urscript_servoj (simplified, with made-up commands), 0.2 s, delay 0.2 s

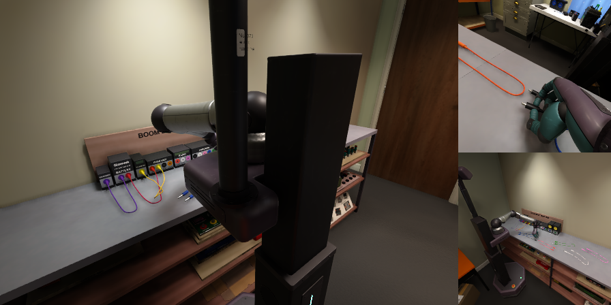R joints -19 98 -68 71 48 75 140, 481 -243 23, 5 -34 -94, -99 -14 -1, 0, tips 18 36 106, 19 56 108, 7 45 63, -10 42 56, -22 41 51. Torso joints 806. Base. Camera -328 346 515, 76 -52 -38, -58 -82 -3
servoj([-0.3367, 1.7045, -1.1808, 1.2437, 0.8340, 1.3059, 2.4482])
rq_move(255)
set_thumb([0.018, 0.036, 0.106])
set_index([0.019, 0.056, 0.108])
set_middle([0.007, 0.045, 0.063])
set_ring([-0.010, 0.042, 0.056])
set_little([-0.022, 0.041, 0.051])
set_torso([0.806])
set_base([0.000, 0.000, 0.0000])

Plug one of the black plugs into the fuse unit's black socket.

servoj([-0.5871, 1.4858, -1.2247, 1.5305, 0.8300, 1.0802, 2.1097])
set_thumb([0.020, 0.049, 0.099])
set_index([0.022, 0.042, 0.100])
set_middle([0.007, 0.046, 0.062])
set_ring([-0.010, 0.043, 0.055])
set_little([-0.022, 0.042, 0.050])
